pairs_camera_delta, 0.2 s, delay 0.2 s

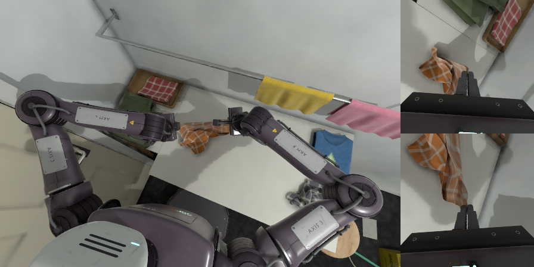R 136 -63 815, -7 -15 99, -9 -98 -15, 3. L -118 -42 832, 12 -17 98, -10 -98 -16, 2. Base. Camera 988, -9 -32 -94

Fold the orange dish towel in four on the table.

R: position x=-15 y=-35 z=-49 rotation rx=+10.3 ry=-0.2 rz=+1.0 grip=+2 | L: position x=-27 y=-41 z=-46 rotation rx=+10.5 ry=-1.0 rz=+0.3 grip=+2 | base forward=+0 left=+0 turn_left=+0.0
